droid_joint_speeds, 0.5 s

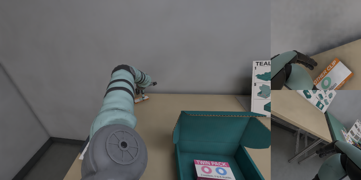R joints 22 75 -3 127 99 -87 45, 430 -298 163, 0 0 -100, 90 43 0, 81, tips 13 -11 103, 18 89 104, 3 90 105. L joints 71 92 -123 50 112 -45 91, 317 819 37, -1 0 -100, 10 -99 0, 72, tips 12 3 105, 18 -81 106, 4 -81 105. Torso joints 253. Base. Head 71 29. Camera 84 87 553, 23 83 -51, 94 -32 -11

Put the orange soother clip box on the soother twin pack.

[0.00, 0.00, 0.00, 0.00, 0.00, 0.00, 0.00, 0.00, 0.000, 0.000, 0.000, 0.000, 0.000, 0.000, 0.000, 0.000, 0.000, -0.15, -0.11, 0.03, -0.10, 0.08, 0.09, -0.04, 0.11, 0.000, 0.000, 0.000, 0.000, 0.000, 0.000, 0.000, 0.000, 0.000, 0.000, 0.000, 0.000, 0.000, 0.00, 0.00]
